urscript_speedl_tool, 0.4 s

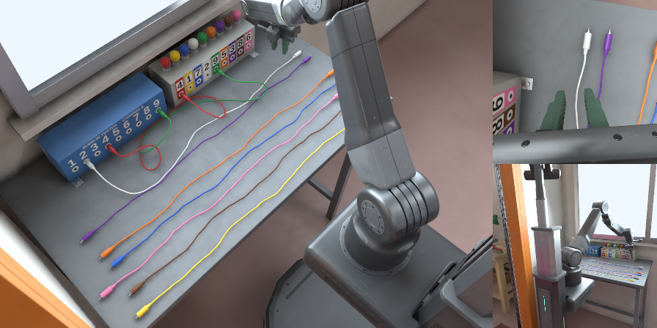R 99 963 1026, 8 99 14, 86 0 -51, 24. Base. Camera 1847, 0 84 54, 100 0 0

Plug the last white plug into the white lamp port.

speedl(in_tool([0.148, 0.053, 0.070, -0.07, 0.00, 0.42]), a=5)
rq_move(198)
set_base([0.000, 0.000, 0.000])
